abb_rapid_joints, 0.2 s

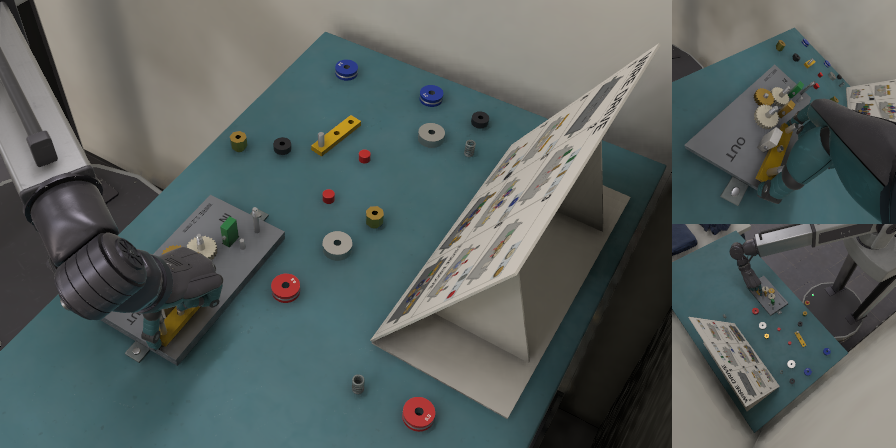R joints 18 81 245 30 -97 -118, 698 -122 30, 1 -4 -100, -16 99 -4, 58, tips 15 -7 122, 15 99 120, 7 32 70, -8 28 65, -17 31 56. Torso joints 703. Base. Camera 1211 -422 890, -41 48 -77, 75 66 1
MoveAbsJ [18.0,80.6,244.8,30.4,-97.1,-118.0], vmax, fine, tool0;
g_MoveTo 57.5;
Set_thumb [14.8,-6.9,122.4];
Set_index [15.2,99.0,119.9];
Set_middle [7.0,32.2,69.8];
Set_ring [-7.9,28.3,64.6];
Set_little [-17.2,31.2,56.4];
Set_torso [702.7];
Set_base [0.0,0.0,0.0];

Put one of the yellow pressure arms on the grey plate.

g_MoveTo 57.9;
Set_thumb [14.8,-7.0,122.4];
Set_index [15.2,98.6,120.4];
Set_middle [7.1,31.6,70.4];
Set_ring [-7.9,28.2,63.6];
Set_little [-16.2,31.2,56.4];
Set_base [0.0,0.2,0.0];
